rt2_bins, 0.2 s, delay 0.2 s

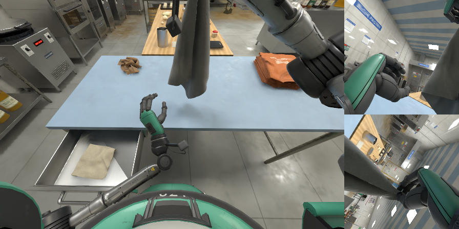R 565 -64 1331, 72 -69 -10, 69 72 0, 0, tips 16 44 122, 21 58 125, 4 55 124, -13 53 122, -28 55 109. L 430 51 1008, 98 -20 -3, -17 -72 -67, 32, tips 15 -23 124, 21 -70 125, 4 -71 125, -13 -71 122, -27 -73 109. Base. Head 0 48. Camera 113 0 1334, 61 0 -80, 0 -100 0

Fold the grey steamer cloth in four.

0 125 132 132 126 127 127 255 128 128 128 128 128 128 128 128 128 128 128 128 128 128 128 128 124 128 147 113 138 170 128 128 128 128 128 128 128 128 128 128 128 128 128 128 128 128 128 128 128 128
